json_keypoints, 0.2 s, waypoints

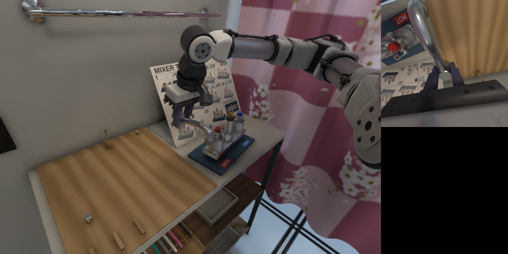R 657 91 162, 22 3 -98, -15 99 0, 28. Base. Camera 232 351 451, 70 -49 -53, -54 -84 5
{"arm": {"points": [631.1, 87.1, 278.6, 661.0, 67.4, 161.6, 653.8, 114.4, 161.5]}, "base": [0.0, 0.0, 0.000]}

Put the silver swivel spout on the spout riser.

{"arm": {"points": [611.3, 37.5, 293.8, 638.2, 32.2, 176.6, 634.9, 52.0, 176.6]}, "base": [-0.1, 0.0, 0.000]}
